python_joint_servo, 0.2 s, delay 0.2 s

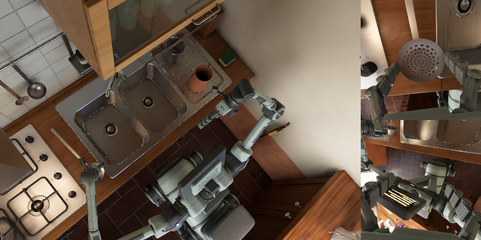R joints 160 45 -100 82 -21 108 -114, 324 -146 413, 1 48 -88, -6 -87 -48, 116. L joints 122 73 -102 106 -78 98 -139, 495 369 51, 13 -4 -99, 12 -99 5, 103. Torso joints 281. Camera 310 290 1548, 8 -29 -95, -64 -75 18
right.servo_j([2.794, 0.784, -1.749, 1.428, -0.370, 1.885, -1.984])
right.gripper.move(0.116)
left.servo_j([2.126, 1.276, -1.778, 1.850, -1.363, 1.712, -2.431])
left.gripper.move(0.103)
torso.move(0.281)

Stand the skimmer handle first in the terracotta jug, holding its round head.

right.servo_j([2.794, 0.784, -1.749, 1.426, -0.370, 1.885, -1.984])
left.servo_j([2.201, 1.131, -1.669, 1.710, -1.174, 1.811, -2.163])
left.gripper.move(0.081)
